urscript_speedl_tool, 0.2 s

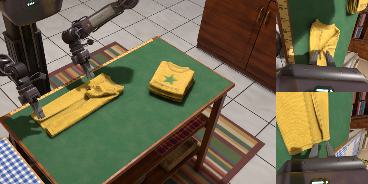R -355 1065 948, 46 75 -48, 52 -66 -54, 26. L -173 1061 1216, 46 75 -48, 52 -67 -54, 26. Base. Camera 1121, 4 69 72, 100 -6 0

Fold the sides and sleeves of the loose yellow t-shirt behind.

speedl(in_tool([0.001, -0.012, -0.037, 0.00, 0.00, 0.00]), a=5) # right
rq_move(194) # right
speedl(in_tool([0.014, -0.014, -0.039, 0.00, 0.00, 0.00]), a=5) # left
rq_move(196) # left
set_base([0.000, 0.000, 0.00])
